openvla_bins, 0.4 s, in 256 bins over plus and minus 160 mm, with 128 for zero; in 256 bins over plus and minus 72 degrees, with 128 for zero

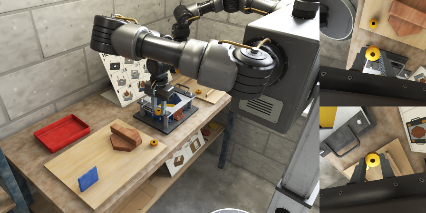R 101 -201 1389, -1 82 57, -53 -49 69, 31. L -5 15 1073, -1 82 57, -84 -32 44, 31. Camera 786, 1 -82 -57

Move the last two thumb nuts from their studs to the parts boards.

160 118 159 127 191 171 0 109 154 92 127 193 172 0
